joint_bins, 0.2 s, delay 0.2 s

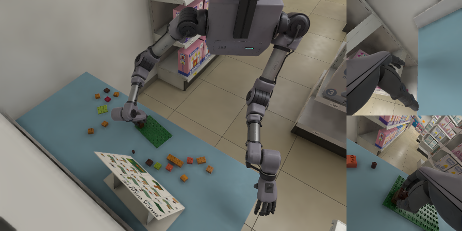R joints -11 44 85 68 -106 -144, 206 -503 45, -2 2 -100, -77 64 3, 26, tips 15 25 124, 22 66 125, 5 66 125, -12 43 56, -28 40 51. L joints 24 -15 65 -18 -54 8, 621 140 103, 0 0 -100, -100 0 0, 96, tips 15 12 123, 26 -105 124, 5 -106 125, -16 -106 122, -40 -102 103. Torso joints 548. Base. Camera 963 -163 1121, -61 -10 -79, -12 99 -4

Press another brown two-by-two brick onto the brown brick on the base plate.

128 127 128 127 128 128 28 128 130 127 128 127 128 128 127 128 128 128 128 128 128 128 128 128 128 128 128 128 255 128 128 128 128 128 128 128 128 128 128 128 128 128 128 128 128 128 128 128
